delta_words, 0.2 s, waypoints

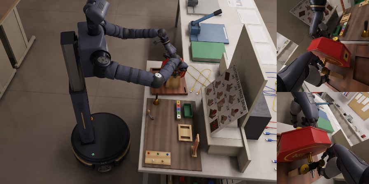R 332 1359 1497, 0 100 -1, 68 1 74, 16, tips 15 25 124, 16 68 125, 6 43 70, -10 41 62, -21 39 56. L 269 1359 1645, 0 100 0, -76 0 65, 16, tips 15 -25 124, 15 -69 125, 6 -43 72, -10 -41 63, -22 -40 57. Base. Camera 1535, 1 73 69, 100 -2 0

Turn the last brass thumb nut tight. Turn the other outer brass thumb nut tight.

R right 1 up 1 ccw 17 open 1t500500500i499500500m500500502r500500502l500500502 L right 0 tipaway 0t500500500i500501500m500500502r500500502l500500501 B500500500
